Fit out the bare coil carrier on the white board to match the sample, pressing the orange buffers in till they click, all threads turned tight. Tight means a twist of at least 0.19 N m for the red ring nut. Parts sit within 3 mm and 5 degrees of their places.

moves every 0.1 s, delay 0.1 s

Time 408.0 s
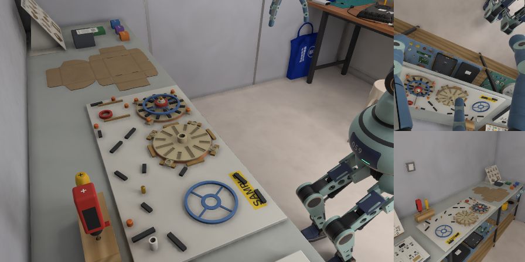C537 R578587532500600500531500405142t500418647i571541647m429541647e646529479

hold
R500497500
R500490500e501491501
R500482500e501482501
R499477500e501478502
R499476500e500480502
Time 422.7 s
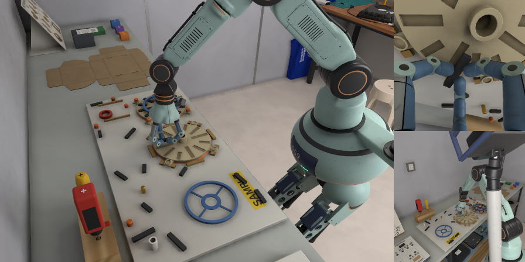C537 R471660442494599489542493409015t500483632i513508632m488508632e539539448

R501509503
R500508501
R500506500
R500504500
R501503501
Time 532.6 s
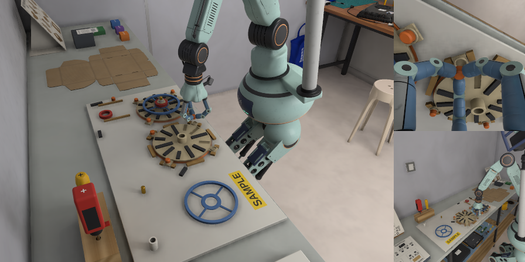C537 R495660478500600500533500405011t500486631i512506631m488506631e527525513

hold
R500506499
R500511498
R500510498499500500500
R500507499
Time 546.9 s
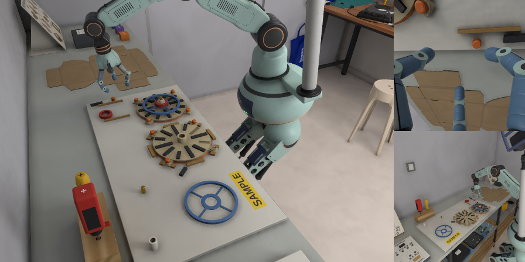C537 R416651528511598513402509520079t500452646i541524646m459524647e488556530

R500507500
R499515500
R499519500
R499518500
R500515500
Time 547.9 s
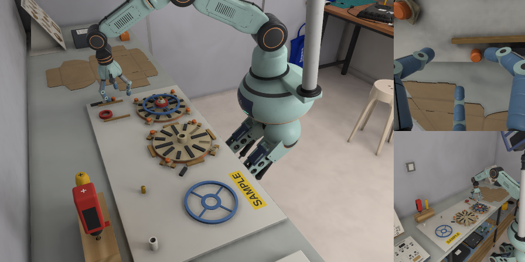C537 R415662528511598513402509520079t500452646i541524647m459524647e485561529

R507500505
R510500507
R512500508
R512500508
R506498504
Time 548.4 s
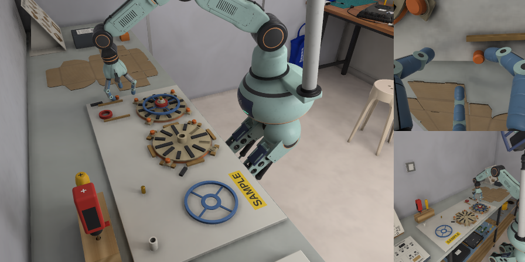C537 R420662532511599513402508520079t500452646i541524647m459524647e487557531

R500496500
R498492498
R499489499t500505499i496497499m504497499
R500484500t500504500i495497500
R500482500t500504499i496498499
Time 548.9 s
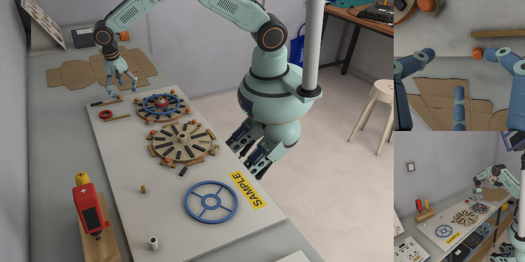C537 R421658532511599513402509520075t500455646i540523646m460523646e489554531

R500488500
hold
hold
hold
R497500496498500502500t500506494i490494487m510494487
R495499493495500504500t500511490
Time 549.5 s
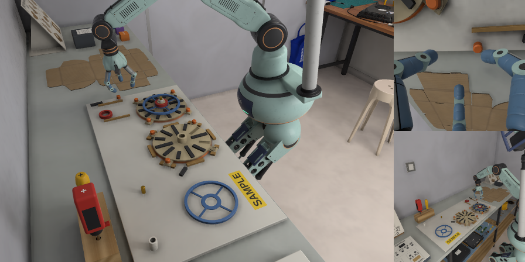C537 R421654532511599513402509520070t500457645i537522645m462521646e490552531

R494499491493500506500t500511488i491494489m509495489
R493500491493501507500t500509492i492495496m509496496
R493502492494500505500i494497499m509495499
R495502493495500504500t500504499m505497499
R497502496t500504500i496498500m504498500
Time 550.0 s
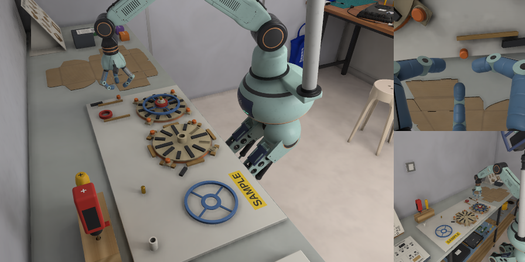C537 R417654527502600503402501519037t500472633i523513633m478513633e492550532

Rt500506500
Rt500499500i496498500m503498500
Rt500499499i495497498m505497498
Rt500501500i499499499m502499499
R500503500t500504500i501500500m499501500
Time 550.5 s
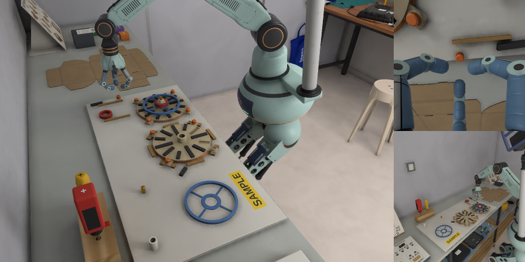C537 R416655526500600500402500520028t500474632i517510632m483510632e492550532

R500507500t500503499i499499499m501499499
R500514500t500502500i502501501m498501501
R500520500
R500520500
R500516500
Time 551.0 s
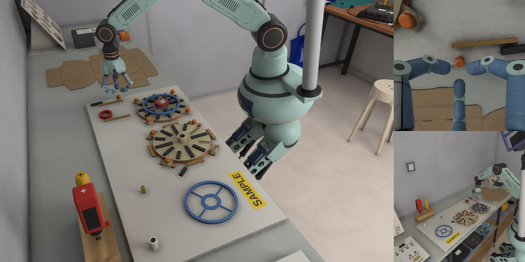C537 R416661526500600500402500520025t500478632i518510632m483510632e490552532

R500512500
R500509500
R500505500
R500502500
R500501500
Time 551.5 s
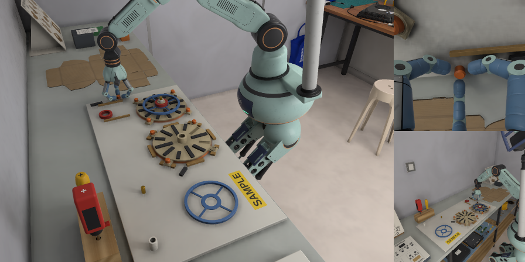C537 R416667526500600500402500520027t500478632i519511632m482510633e488555532

Rt500505500i496498500m504497500
hold
Ri496498500m505497500
Rt500504500i496497500m505498500
Ri496497500m504498500
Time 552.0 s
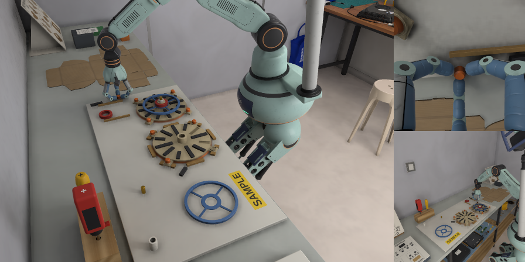C537 R416667526500600500402500520018t500483632i515509632m485508633e488555532

Rt500503501
Rt500501498i496498497m505497496
Rt500507494i488493490m513493489
Rt500512490i482490484m518490483
Rt500511492i484491487m516491487
